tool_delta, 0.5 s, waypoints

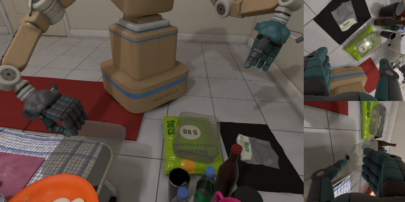R -307 506 557, 67 73 -11, 72 -68 -12, 53, tips 0 -41 181, 43 38 183, 14 38 183, -14 38 183, -43 38 183. L 455 361 818, -33 94 -12, -61 -31 -73, 156, tips 0 97 180, 43 -93 183, 14 -93 183, -14 -93 183, -43 -93 183. Camera 788, 0 57 82, 100 0 0

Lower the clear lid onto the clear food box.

R499515516497500500501t500500500i500501500m500501500r500501500l500501500 L500500500500500500500t500500500
